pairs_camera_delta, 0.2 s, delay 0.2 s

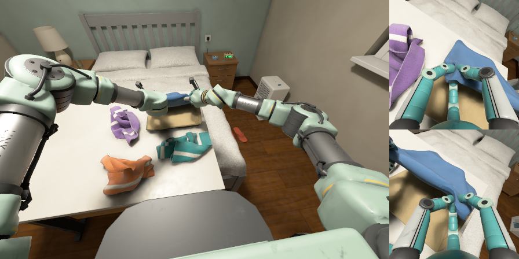R -28 -163 749, -52 -16 84, 85 -20 49, 2, tips 0 -7 145, 11 10 145, -6 0 143. L -222 -140 729, -36 -20 91, 39 -92 -5, 6, tips 0 13 144, 7 -1 145, -10 -8 143. Base. Head -8 48. Camera 1408, 0 -67 -75

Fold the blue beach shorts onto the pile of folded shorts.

R: position x=+5 y=+37 z=-2 rotation rx=-3.0 ry=+0.5 rz=-0.5 grip=+23 thumb thumb_x=+0 thumb_y=+23 thumb_z=-17 index index_x=-28 index_y=-20 index_z=-25 middle middle_x=+28 middle_y=-12 middle_z=-23 | L: position x=+4 y=+37 z=-2 rotation rx=-3.4 ry=+0.0 rz=-0.5 grip=+14 thumb thumb_x=+0 thumb_y=-22 thumb_z=-14 index index_x=-31 index_y=+15 index_z=-27 middle middle_x=+25 middle_y=+16 middle_z=-20 | base forward=+0 left=+0 turn_left=+0.0 | head pan=-0.1 tilt=+0.0
